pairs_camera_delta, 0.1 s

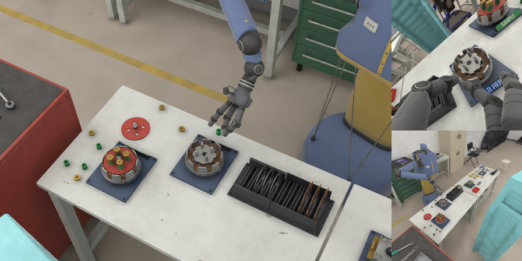R 114 3 2021, -40 91 9, -40 -26 88, 46, tips 0 -6 173, 15 103 172, -15 22 178. Base. Camera 1749, -3 -62 -79

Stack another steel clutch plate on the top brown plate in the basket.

position x=+21 y=+11 z=-21 rotation rx=+0.1 ry=+15.5 rz=+1.2 grip=+1 thumb thumb_x=+0 thumb_y=+0 thumb_z=+0 index index_x=+0 index_y=+0 index_z=+0 middle middle_x=+0 middle_y=+1 middle_z=-1 | base forward=+0 left=+0 turn_left=-0.1
